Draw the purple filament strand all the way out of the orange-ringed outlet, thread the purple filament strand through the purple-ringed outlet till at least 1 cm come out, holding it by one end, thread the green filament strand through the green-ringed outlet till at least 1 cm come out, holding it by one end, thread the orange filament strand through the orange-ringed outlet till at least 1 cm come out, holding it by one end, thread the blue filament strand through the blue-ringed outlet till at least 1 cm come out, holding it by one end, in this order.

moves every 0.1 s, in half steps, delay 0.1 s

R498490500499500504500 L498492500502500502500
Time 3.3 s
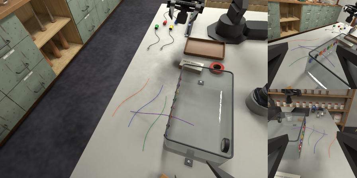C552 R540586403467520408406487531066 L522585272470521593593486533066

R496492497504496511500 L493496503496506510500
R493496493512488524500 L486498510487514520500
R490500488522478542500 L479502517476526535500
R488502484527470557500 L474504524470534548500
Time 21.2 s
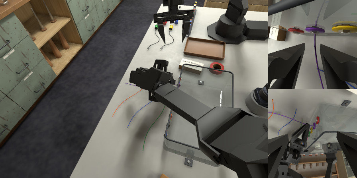C552 R533600390500575434600500500066 L527626358557572540476560424021

hold
hold
hold
L495482505504500503497
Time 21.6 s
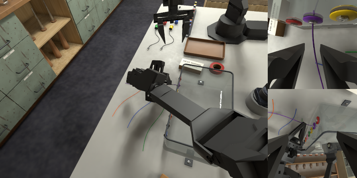C552 R533600390500575434600500500066 L526627358556572540477560424021

L495482505504500503496
hold
L495482507504500501497
hold
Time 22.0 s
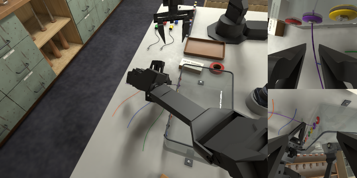C552 R533600390500575434600500500066 L526627358556572540476560424014

L495482507504500501497
hold
L495482505506500503497
hold
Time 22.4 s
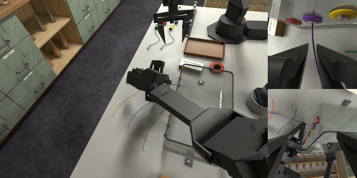C552 R533600390500575434600500500066 L526627358557572539476560424006

L495482505506500503497
hold
L497482506504498501500
L499480506
L507468505506498503500
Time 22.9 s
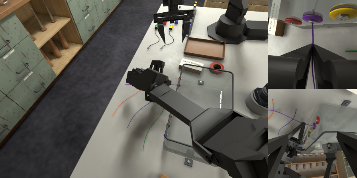C552 R533600390500575434600500500066 L525627359556572540476560424000

L515456505510500504500
L524448504
L526440504
L526446502
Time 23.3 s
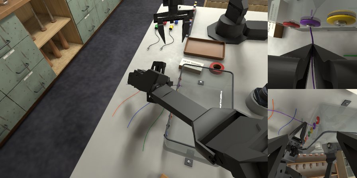C552 R533600390500575434600500500066 L528627358556572540477560424000

L522454502
L514456502
hold
hold
